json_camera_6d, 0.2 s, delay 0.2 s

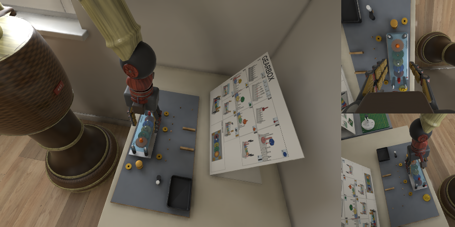R -93 37 588, -7 57 82, -98 -17 4, 71. Base. Camera 606, 6 -57 -82
{"arm": {"position": [-0.093, 0.037, 0.588], "rotation": [-0.163, 0.803, -0.573, -0.984, -0.174, 0.036], "gripper": 0.071}, "base": [0.000, 0.000, 0.000]}

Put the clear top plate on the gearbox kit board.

{"arm": {"position": [-0.094, 0.046, 0.601], "rotation": [-0.164, 0.803, -0.573, -0.984, -0.177, 0.033], "gripper": 0.051}, "base": [0.000, 0.000, 0.000]}
